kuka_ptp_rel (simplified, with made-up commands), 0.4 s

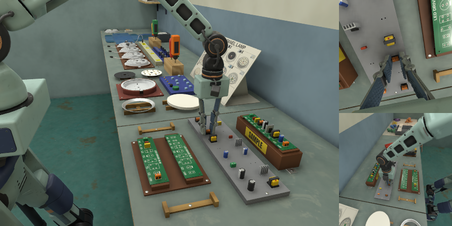R joints -31 58 -29 85 35 46 76, 586 113 39, 0 0 -100, -100 -4 0, 20. Torso joints 401. Base. Camera 305 -591 467, 18 88 -45, 98 -20 0

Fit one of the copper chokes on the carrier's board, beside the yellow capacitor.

PTP_REL {A1 -0.29, A2 -1.02, A3 -0.35, A4 0.56, A5 -0.33, A6 0.46, A7 0.10}
GRIP(11.8)
